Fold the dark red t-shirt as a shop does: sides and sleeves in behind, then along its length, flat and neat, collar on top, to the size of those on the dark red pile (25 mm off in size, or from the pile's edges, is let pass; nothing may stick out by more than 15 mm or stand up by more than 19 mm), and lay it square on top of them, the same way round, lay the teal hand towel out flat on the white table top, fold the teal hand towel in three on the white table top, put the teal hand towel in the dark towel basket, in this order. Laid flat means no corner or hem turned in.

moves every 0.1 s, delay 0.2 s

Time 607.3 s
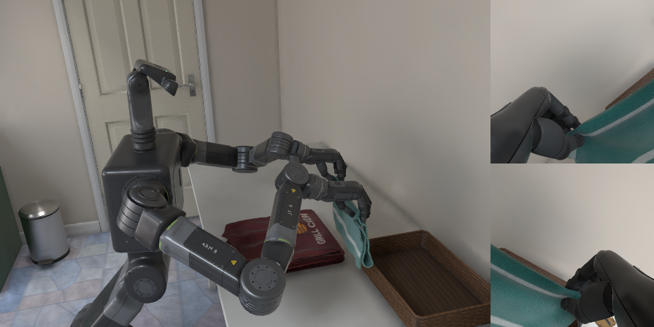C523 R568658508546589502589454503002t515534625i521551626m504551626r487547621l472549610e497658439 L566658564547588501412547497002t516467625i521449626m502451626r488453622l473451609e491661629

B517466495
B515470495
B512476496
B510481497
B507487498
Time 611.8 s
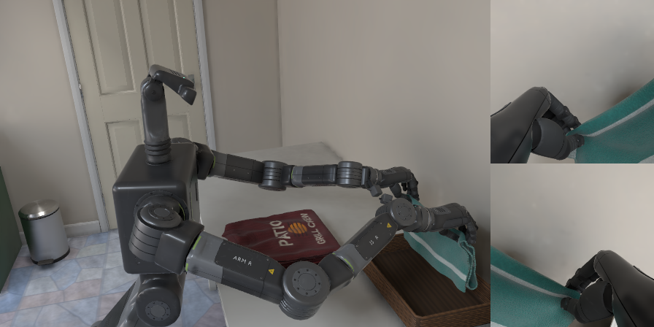C523 R626667493557581512580442517002t515534625i521551626m504552627r487547621l472549610e516655436 L614667548557581512421558483002t515467625i521449626m502451626r488453622l473451609e511661592

R511517503 L512517502501500498500
R510519502501500498500i498481492 L510519502500500498500
R508519502 L508519502500500498500
R506518501500500499500 L506517502e500503495
R505514501t504536484m501487494 L505515501e501502495
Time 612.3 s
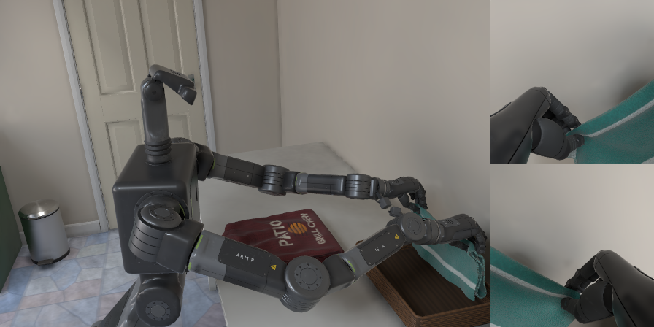C523 R632675494559579513578439516002t515534625i522551626m504552627r487547621l472549610e517657443 L620675549559580513422561484002t515467625i521449626m502451626r488453622l473451609e511663589

R503511500 L503511500e500502496
R501508500 L501508500
hold
R498500500 L499500500
hold
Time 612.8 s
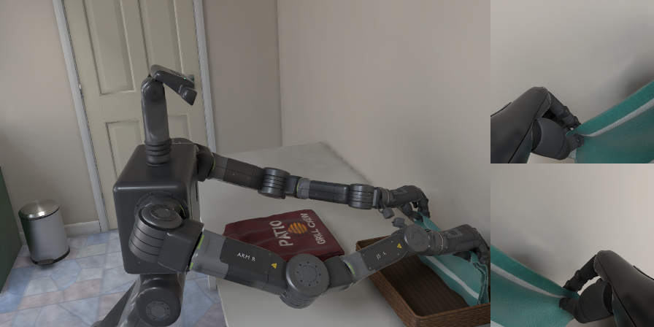C523 R635682495560579513577439517003t517533625i523550626m509551627r487547621l472549610e517659447 L623682550560579513423561484002t515467625i521449626m502451626r488453622l473451609e511665587

hold
hold
hold
hold
hold
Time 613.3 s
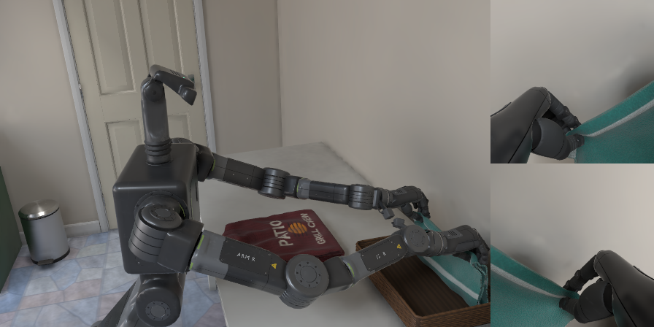C523 R634682495560579513577439517003t517533625i523550626m509552627r487547621l472549610e517659448 L623682549560579513423561484002t515467625i521449626m502451626r488453622l473451609e511665587

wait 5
R501502499500500499500 L500503499
R502506498 L502507499
R501508498500500501500 L501509498499499501500
R499506498499500503500 L499506499499499502500
R496504499499500504500 L495504499499500504500
R492503499499500506500 L492504499499500506500
R490502498499500507500e502492492 L491503499499500507500
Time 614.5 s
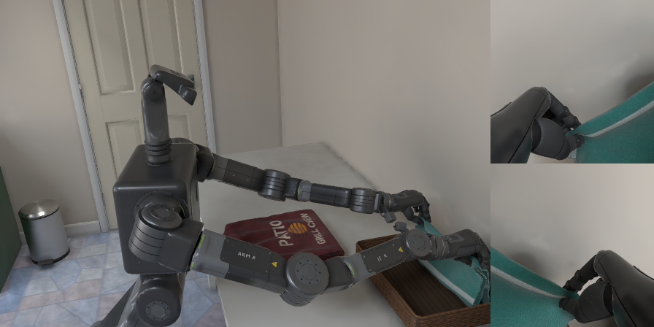C523 R635686494559580513578440517003t517533625i523550626m509551627r487547621l472549610e517659449 L623686549559580513422560483002t515467625i521449626m502451626r488453622l473451609e511666585

R490501498498500506500 L490502498499500506500
R490501498498500506500 L490500499499500506500
R489502498499499506500 L490501499499500506500
R489500499499499506500 L490500499499500506500
R489501498499500506500 L489500498499500505500
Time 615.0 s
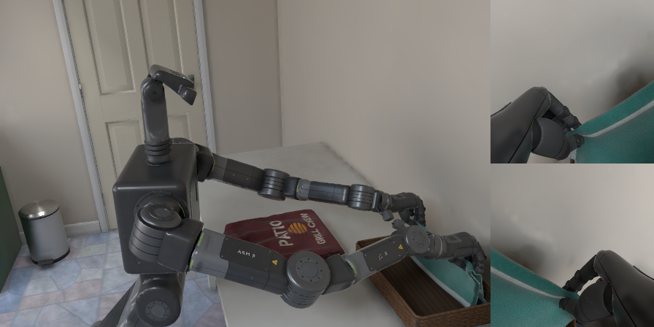C523 R631688493549587510585450518003t517533625i523550626m509551627r487547621l472549610e518657444 L618688548548587511415550482002t515467625i521449626m502451626r488453622l473451609e511666587

R489500498499500505500 L489501498499500505500
R489501498499500504500 L490502498499500504500
R490502498499500503500 L491502498499500503500
R490503499500500502500 L490503499
R490504499500500502500 L490503499500500502500
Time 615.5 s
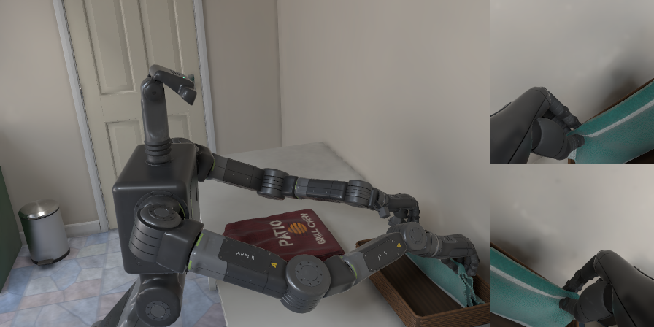C523 R626689492542591509588458520003t517533626i523550625m509551627r487547621l472549610e517656441 L614689547542591509412542481002t515467625i521450626m502451626r488453622l473451609e510666588

R490504498500500502500 L490504499500500502500
R491504498500500502500 L491504498499500502500
R491505499500500502500t502538483 L492505499499500502500
L495502499e501498501
L497500500500500501500
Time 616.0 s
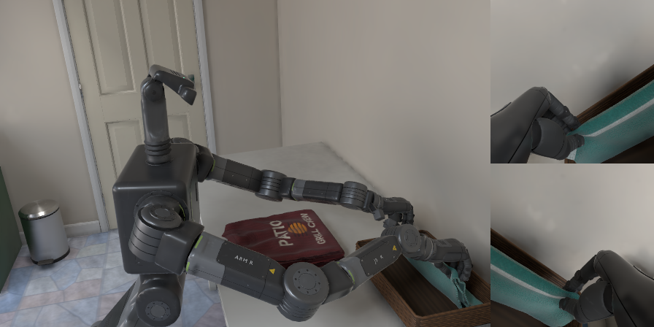C523 R621692491538592508590461519003t517533626i523550625m509551627r487547621l472549610e515659438 L609692546538592508410539480002t515467625i521450626m502451626r488453622l473451609e508668589

hold
hold
hold
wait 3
R498499500 L499499500
R497500500 L498500500
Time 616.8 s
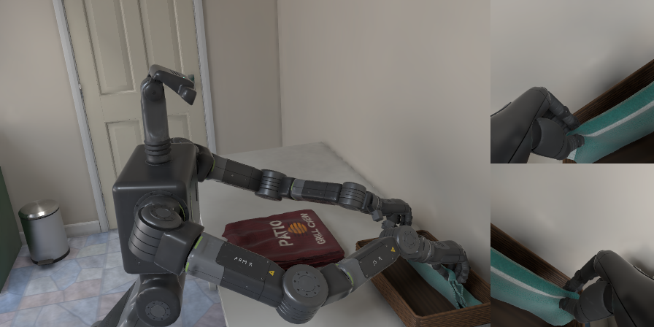C523 R620693491537592508590462519003t517533626i523550625m509551627r487547621l472549610e515659437 L608693546537593508410538480002t515467625i521450626m502451626r488453622l473451609e508668590

R496501499 L496501499
R495503499 L495503499
R493504499500500499500 L494504499500500499500
R491505499 L492506499
R491506499 L491507499501500499500
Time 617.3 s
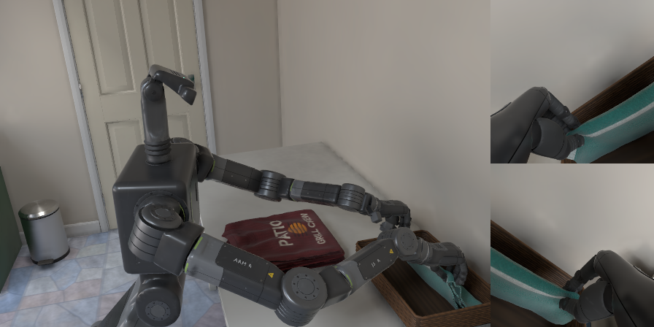C523 R618695491538592508590462519003t517533626i523550625m509551627r487547621l472549610e514661436 L607694546538592508410538480002t515467625i521450626m502451626r488453622l473451609e507669591

R491507499500500499500 L491507499
R491507499 L492507499500500499500
R491508498500500499500 L492508499
R492507499500499499500 L492508499500500499500
R492508499500499499500 L492507498
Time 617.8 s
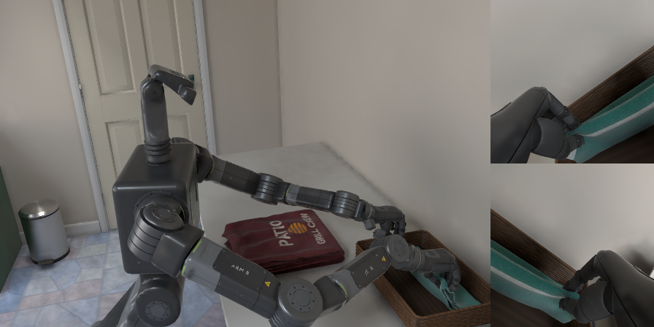C523 R615698490539592508590460519003t517533626i523550625m509551627r487547621l472549610e512664433 L603699545539592509410540481002t515467625i521450626m502451626r488453622l473451609e505672592

R492508499500500498500 L492508498501500499500
R492508498e495506495 L492508499501499498500
R492508499501500499500e495506495 L492508499500499498500
R492508499501500498500e494507496 L492508499500500498500
R492509499 L492508499
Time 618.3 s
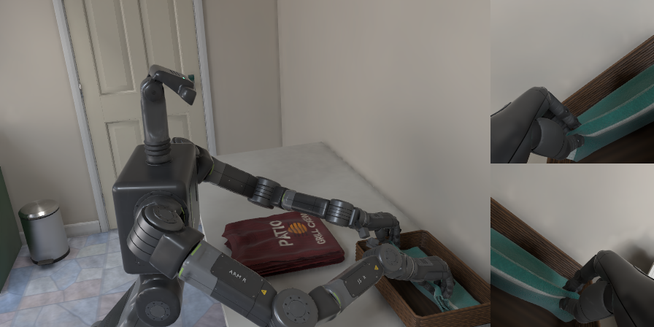C523 R611703489541591508589458520003t517533626i523550625m509551627r487547621l472549610e508668430 L599703544541591510412542480002t515467625i521449626m502451626r488453622l473451609e503675592

R493508499500500498500 L493508499500500499500
R494507499 L494507499500500499500
R495505499500500499500 L496504500500500499500
R497502500 L497503500501500499500
hold
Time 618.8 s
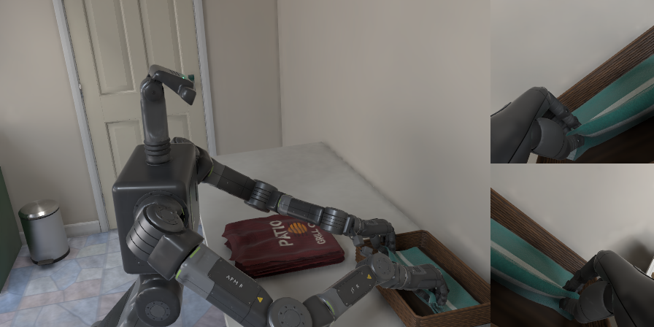C523 R608708489544589509587455519003t517533626i523550625m509551627r487547621l472549610e505672428 L596708543543590510413544481002t515467625i521449626m502451626r488453622l473451609e500679593

L498500500500500500500
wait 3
Rt502536484l500501500 Lt503465485i497519491r500499500l499499500
Rt500522492i498496498m496497497r499510502l498508501 Lt502479491i499506497m502499498r499493501l497491502
R498499500t498497498i499517501m496515499r498524503l497522502 L498499500t500503498i500484501m501478502r498474502l497476502
Rt498479499i499528500m497526499r499532501l499529501 Lt499521500i499472500m501471500r499471501l500469500
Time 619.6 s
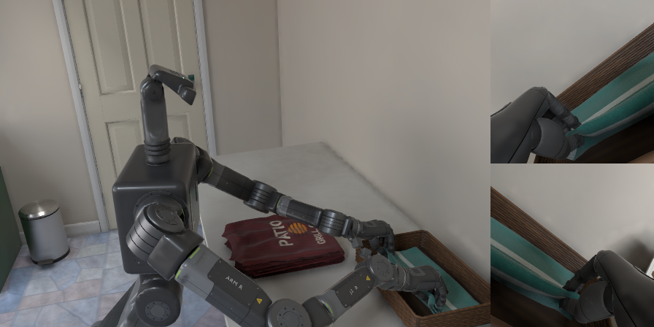C523 R608708489544589509587455519003t517533625i522551626m508551627r487549622l472551610e505673428 L596708543544589510413545481002t516467625i522449626m502450626r488451622l472449610e499679593

Rt499474499i499526499m498529499r501521499 L498499500499500501500t499526500i499475499m501472499r500472499
R499498500500500501500t499480500i499518499m499517499r502508498 Li499482498m502485498r502486498
R498498500t500493500m499508499r501506499l502508498 L499498500t500507499m501494499l502494499
L498497500i500497500r501499499l501497499
R497494500500500501500t500501500m500501500 L497493500500500501500
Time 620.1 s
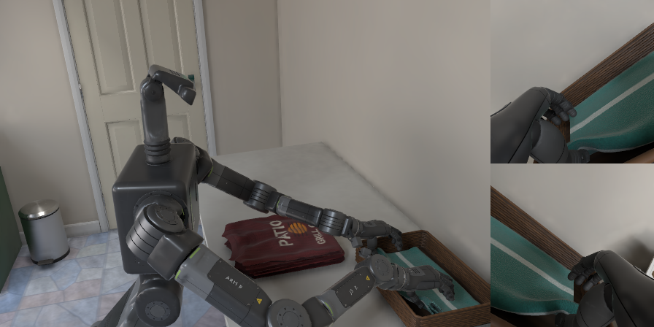C523 R607708489543590509588456519056t515510624i521581626m504581625r487578622l471580611e505673428 L595709543543590509412544481056t515490624i521419625m504418625r488418622l472418610e499679593

R496489499500500502500t500501500 L496489500500500502500t500499500
R495486499500500502500t500501500 L495486500500500503500e505492504
R494487499499500502500 L494487499499500503500
R494486499499500502500 L494487499
R494487500500500502500 L494487499500500501500
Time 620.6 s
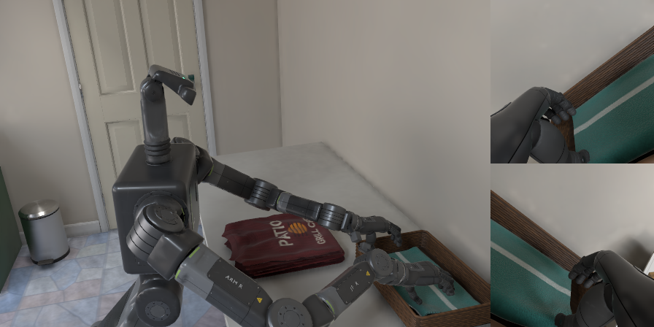C523 R606705488541591509589458519055t515511624i521581625m504582625r487582622l472584609e505671426 L594704543540591509411541480056t515488624i521418625m504418625r488418621l472416609e500678594

R493487499500500502500 L493487500500500502500
R493487499 L493487499
R493487499499500501500 L493488499500500502500
R493488499499500502500 L494488499
R493487499 L494487499
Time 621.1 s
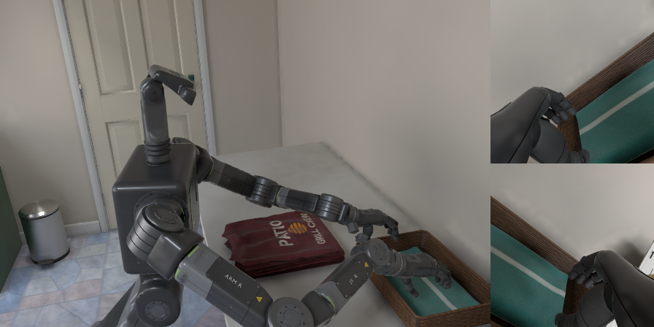C523 R602698488538592508590461520055t515512625i521581625m504582625r487582622l472584609e506668423 L590698542537592508410538480055t515488624i521418625m504418625r488418621l472416609e501676596

R494487499 L493487499
R494487499e500493494 L493487499
R493487499 L493487500
R493487500 L494487499
R494489500 L494488499
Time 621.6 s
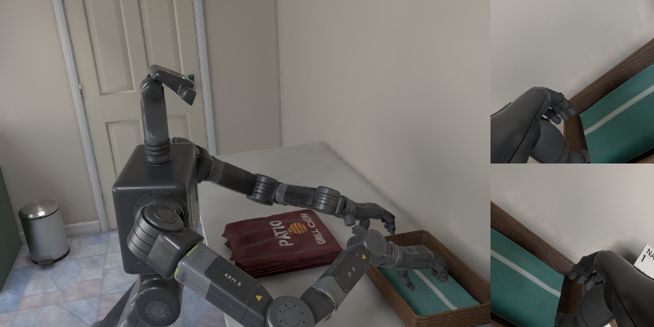C523 R599692487537593508591462520055t515512625i521581625m504582625r487582622l472584609e506665420 L587692542537593508410538480055t515488624i521418625m504418625r488418621l472416609e502674596

R496492499 L496492499
hold
hold
hold
hold
hold
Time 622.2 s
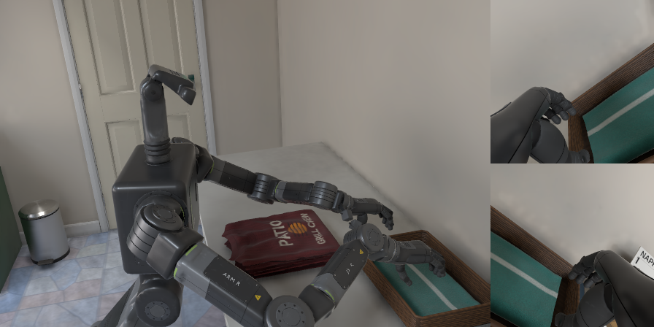C523 R598689487537593508591463520055t515512625i521581625m504582625r487582622l472584609e506664419 L586689542537593508410538480055t515488624i521418625m504418625r488418621l472416609e502673596

R499498501
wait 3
R496495500t500494500i500506500m500505500r500506500l501505500 L496495500499501500500t500505500i500495500m500495500r500494500l500494500
R493491499501501499500t500489500i500512500m500511500r500511500l501507499 L493490500t500511500i500489500m500489500r500489500l500490498
R488485497t500484500i500516500m500516500r500515499l501510497 L490485501500501499500t500516500i500484500m500484500r500484500l500487496e501494507
R484481496500502499500t500484499i500517499m500517500r501514499l500513494 L487481501500502498500t500516500i500483499m500483500r500483500l501491496
R480477495500502498500t500486498i500513498m500514500r501513500l499511495 L484477503500502498500t500514499i500487499m500486500r500489500
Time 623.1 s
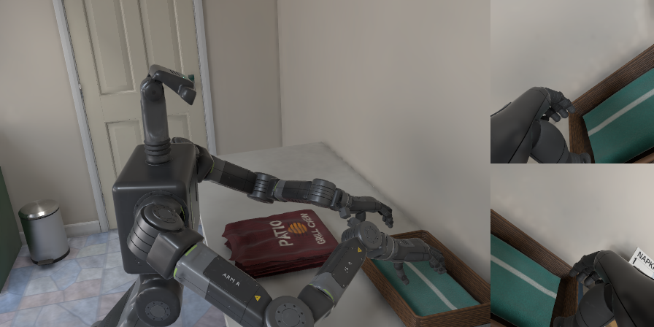C523 R596686487537592508590462519071t515504625i521590626m504590625r487590622l473591609e505664418 L584686541537593507409538481070t515495624i521411626m504411625r488410622l472408608e502673597

R477476496500502498500r500509500 L482476504500503499500r500493500l499493496
R475477495500503499500l499506497 L481476505501503499500r500496500
R475479496501504499500 L480478506501503499500i500499500
R474480496500504499500e495494489 L479480508500504499500
R472481496500503499500e496493490 L479480511500504498500
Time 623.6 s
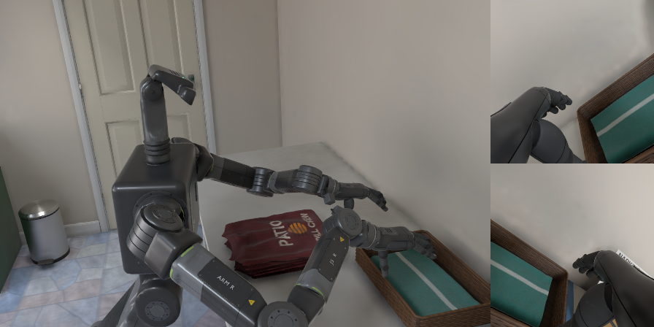C523 R584674483541591507590459514096t515488623i521606624m504606625r487606622l472603603e502662412 L575674543540591506410541486096t515512623i521394624m504394626r488393622l472399604e501670603

R472481496500504499500e496494491 L479482513500504498500
R472482496500504499500 L478483514500504499500
R473484496500504499500 L480484514500503499500
R475488496500503499500 L482488513500503499500
R481491497500502499500 L486491511500503500500
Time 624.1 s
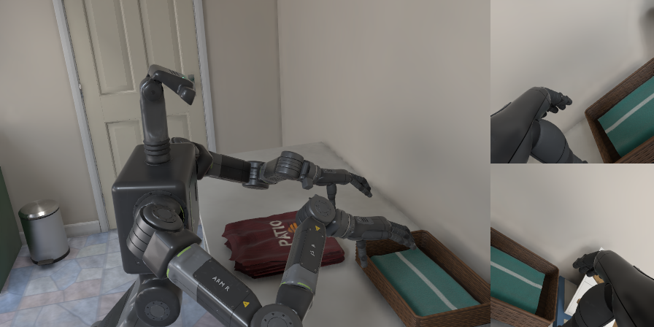C523 R571666481543590504590457508096t515488623i521606624m504606625r487606622l472604602e500659408 L565666549543590503410543492096t515512623i521395624m504394626r488393622l472399604e497667611

R487493498 L490493508500502500500
R493496499500501500500 L494496504
hold
hold
hold
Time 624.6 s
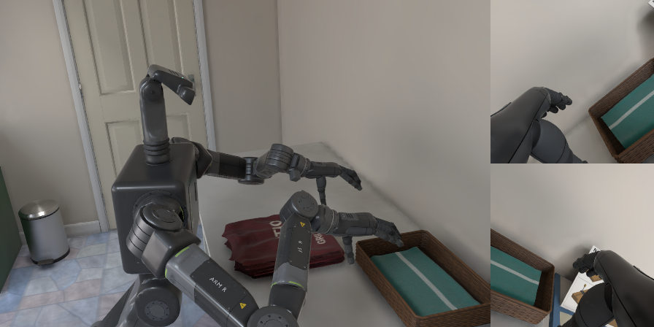C523 R564662479544590503590456505096t515488623i521606624m504606625r487606622l472604602e499659406 L560662553544590502410544495096t515512623i521395624m504394626r488393622l472399604e493666617

hold
B498500500
B492500500
B483500500
B474500500
B465500500
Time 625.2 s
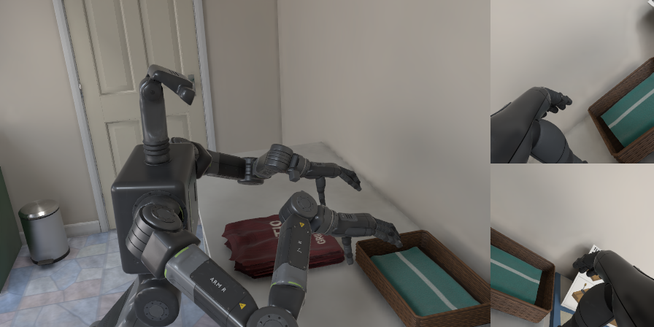C523 R563663479544590503590456505096t515488623i521606624m504606625r487606622l472604602e498659406 L559663553543590502410543495096t515512623i521395624m504394626r488393622l472399604e492666617

B457500500
B450500500
B444500500
B439500500
B435500500
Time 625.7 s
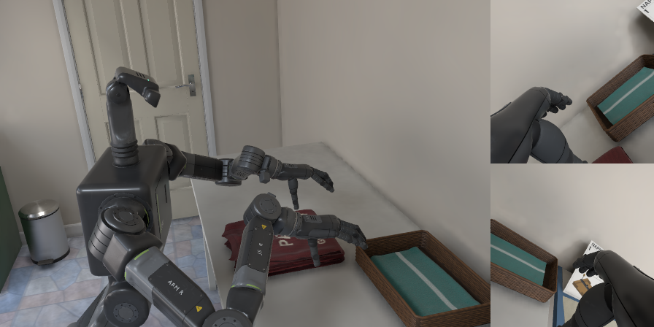C523 R537662479544590503590456505096t515488623i521606624m504606625r487606622l472604602e472659405 L533662552544590502410544495096t515512623i521395624m504394626r488393622l472399604e466666617

B433500500
B431500500
B430500500
B430500500
B432500500
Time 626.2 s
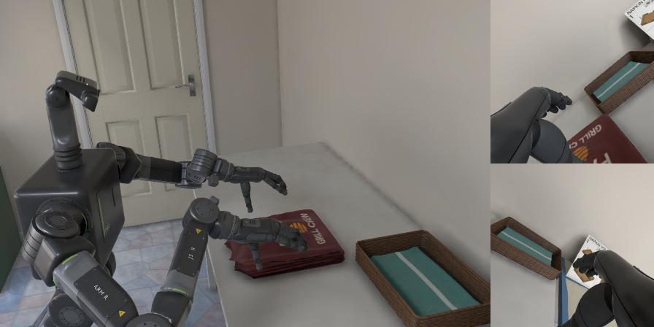C523 R505663479544590503590456505096t515488623i521606624m504606625r487606622l472604602e443659405 L501662552544590502410544495096t515512623i521395624m504394626r488393622l472399604e438666617

B435500500
B439500500
B445500500
B451500500
B459500500
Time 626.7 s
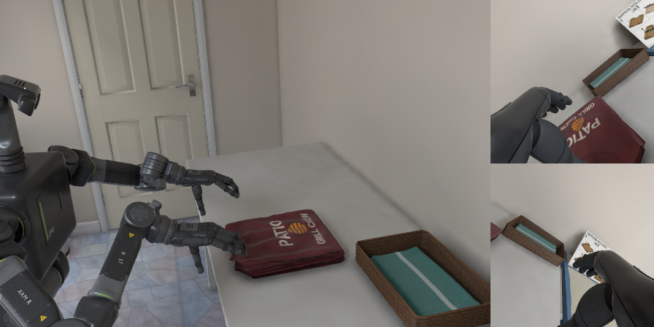C523 R470662478544590503589456505096t515488623i521606624m504606625r487606622l472604602e408659405 L465662552544590502410544495096t515512623i521395624m504394626r488393622l472399604e402666616

B466500500
B474500500
B483500500
B492500500
hold
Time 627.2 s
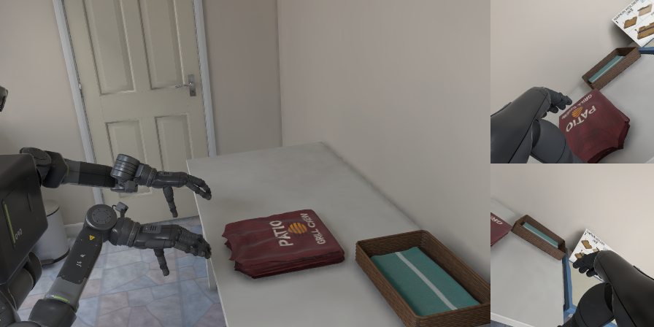C523 R451662478544590503589455505096t515488623i521606624m504606625r487606622l472604602e387659405 L446662551544590502410544495096t515512623i521395624m504394626r488393622l472399604e381666616

hold
hold
hold
hold
hold
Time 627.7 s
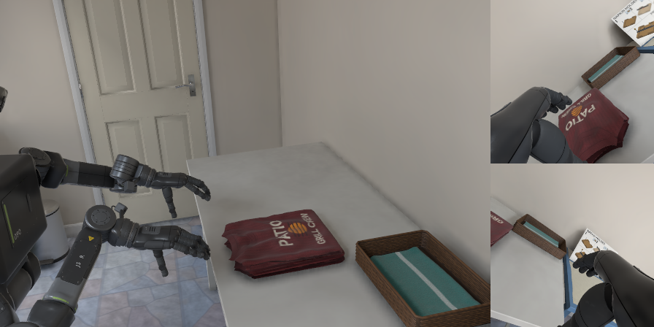C523 R451663478544590503590456505096t515488623i521606624m504606625r487606622l472604602e385659405 L446663551543590502410544495096t515512623i521395624m504394626r488393622l472399604e379666616

hold
hold
R499499500 L499499500
hold
hold
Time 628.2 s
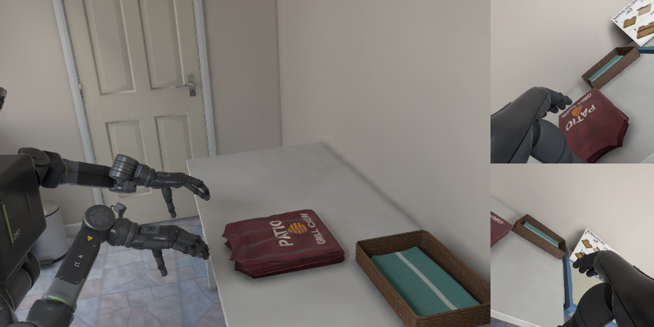C523 R450663478544590503590456505096t515488623i521606624m504606625r487606622l472604602e385659405 L446662551544590502410544495096t515512623i521395624m504394626r488393622l472399604e379666616

hold
hold
hold
hold
hold
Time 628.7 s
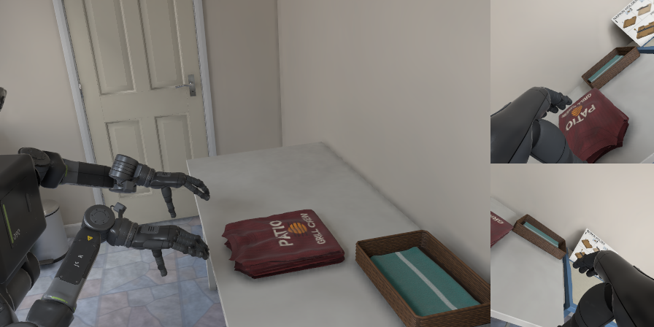C523 R450662478544590503590456505096t515488623i521606624m504606625r487606622l472604602e385659405 L446662551544590502410544495096t515512623i521395624m504394626r488393622l472399604e379666616

hold
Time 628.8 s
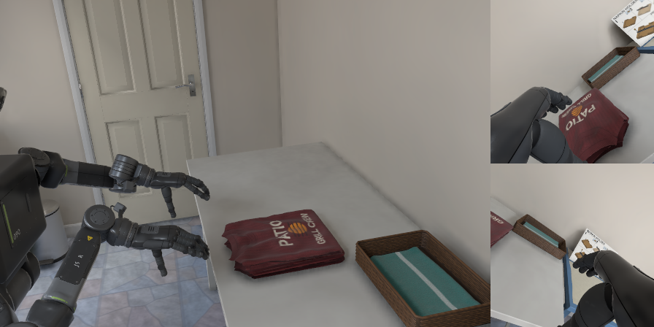C523 R450662478544590503590456505096t515488623i521606624m504606625r487606622l472604602e385659405 L446662551544590502410544495096t515512623i521395624m504394626r488393622l472399604e379666616

hold
hold
hold
hold
hold
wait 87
done
